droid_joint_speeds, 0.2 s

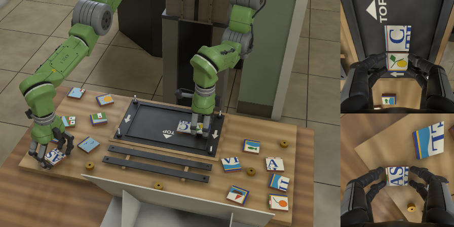R joints 5 39 22 25 147 104 -16, 651 -252 32, 0 0 -100, -92 38 0, 57, tips 18 -37 147, 18 36 146, -18 36 146, -18 -36 146. L joints -9 -3 10 110 112 158 122, 412 146 42, 0 0 -100, -100 -3 0, 45, tips 18 30 146, 18 -31 146, -18 -30 146, -18 30 146. Torso joints 797. Base. Camera 1417 334 1004, -72 -21 -66, -29 96 1

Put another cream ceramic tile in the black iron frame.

[0.00, 0.02, -0.02, -0.01, 0.01, -0.02, 0.01, 0.55, 0.000, 0.000, 0.000, 0.000, 0.000, 0.000, 0.000, 0.000, 0.000, 0.000, 0.000, 0.000, -0.03, 0.03, -0.04, -0.01, 0.06, -0.06, 0.08, 0.77, 0.000, 0.000, 0.000, 0.000, 0.000, 0.000, 0.000, 0.000, 0.000, 0.000, 0.000, 0.000, -0.001, 0.000, 0.000, 0.00]
